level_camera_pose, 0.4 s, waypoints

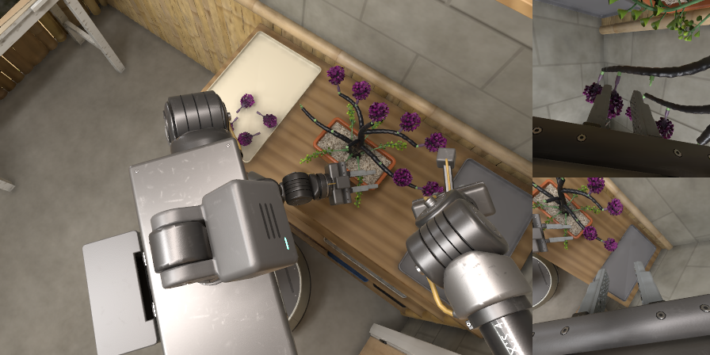R 309 690 165, 38 84 40, 86 -48 18, 36. L 248 1010 287, 98 13 15, -13 -18 97, 27. Base. Camera 1983, -4 96 28, 100 4 0
R577672291538584540586452518036 L562753322598513515487482597027 B500500500

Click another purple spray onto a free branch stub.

L538759329594534503497501600027
